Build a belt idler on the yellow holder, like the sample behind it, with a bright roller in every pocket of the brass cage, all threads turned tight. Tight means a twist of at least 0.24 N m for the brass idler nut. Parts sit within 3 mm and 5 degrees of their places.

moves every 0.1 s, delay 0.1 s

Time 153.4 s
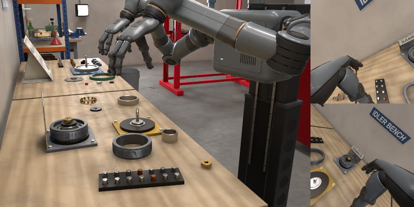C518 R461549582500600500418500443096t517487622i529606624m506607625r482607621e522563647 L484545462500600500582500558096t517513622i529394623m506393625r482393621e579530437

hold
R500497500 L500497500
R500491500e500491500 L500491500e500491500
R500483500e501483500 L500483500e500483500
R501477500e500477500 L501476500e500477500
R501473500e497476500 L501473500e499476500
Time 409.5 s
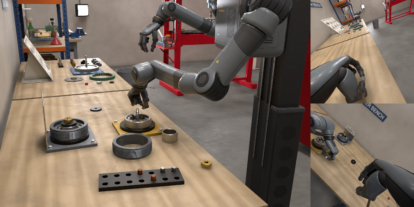C518 R492558657500600500412500453017t517530624i525563625m506563625r487540567e596542668 L486617591528595512559492420002t517468608i525443609m506456566r487458559e544565498

L499500499507494483500
L500502500507494485500
L499504499506494486500
L500507499504496491500
L500511500
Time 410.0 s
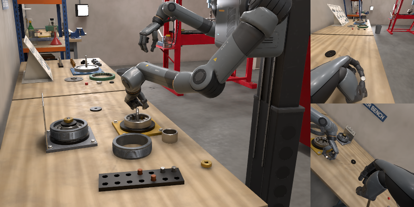C518 R492558657500600500412500453017t517530624i525563625m506563625r487540567e596542668 L487617591552581527564483425002t517468608i525443609m506456568r487459560e542563500

L500509500
L500504500
hold
hold
hold
L500502500
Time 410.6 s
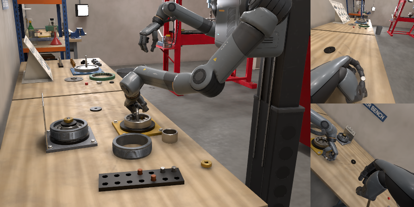C518 R492558657500600500412500453017t517530624i525563625m506563625r487540567e596542668 L487621591554579529565482426002t517468608i525443609m506456568r487459560e542563502

L500504500
L500505500
L500505500
L500504500
L500503499
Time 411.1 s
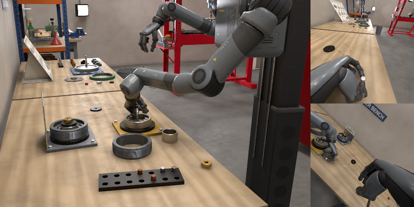C518 R492558657500600500412500453017t517530624i525563625m506563625r487540567e596542668 L487623591554579529565483426002t517468608i525443609m506456568r487459560e542563502

L500503499
L500503499
L500503500
L500503500
L500503500
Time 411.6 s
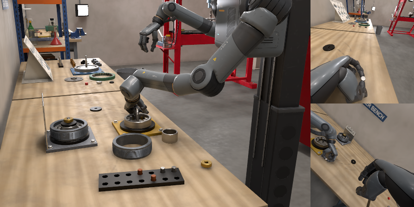C518 R492558657500600500412500453017t517530624i525563625m506563625r487540567e596542668 L487625591554579529565482426002t517468608i525443609m506456568r487459560e542563503

hold
L500500500
hold
hold
hold
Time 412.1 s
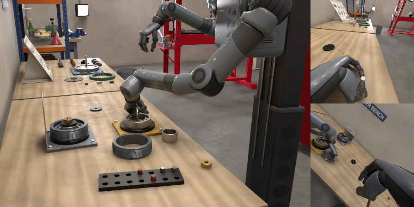C518 R492558657500600500412500453017t517530624i525563625m506563625r487540567e596542668 L487625591554579529565483426002t517468607i525444609m506456568r487459560e542563503

hold
hold
Lt500498500i500502499m500500501
Lt500499500i500501500m500500501
Lt500501500i500499500m500500499
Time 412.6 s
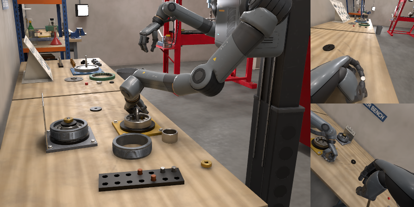C518 R492558657500600500412500453017t517530624i525563625m506563625r487540567e596542668 L487625591554579529565483426002t517469608i525444609m506456568r487459560e542563503

Lt500501500i500498500m500500499
Lt500502500i500498500
Lt500503500i500497500
hold
Lt500501500
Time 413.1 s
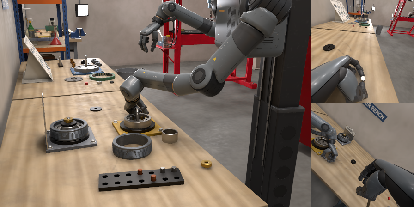C518 R492558657500600500412500453017t517530624i525563625m506563625r487540567e596542668 L487625591554579529565483426007t516471608i525440609m506456568r487459560e542563503

Lt500501500i500497500m500500501
Lt501505500i501491500m500500504r500500502
Lm500500505r500500503
Lm500500505r500500504
Lt500501500r500500504
Lm500500502r500500505
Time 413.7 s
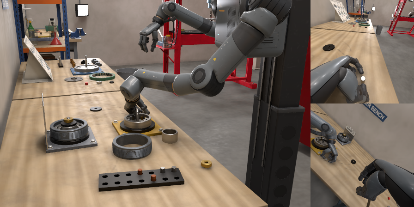C518 R492558657500600500412500453017t517530624i525563625m506563625r487540567e596542668 L487625591554579529565483426016t517476608i526432609m506456572r487459562e542563503

Lr500500505
L500500500500500499500r500501505
hold
L500501500r500500502
Lr500500502
L500500500r500500501
L500493500
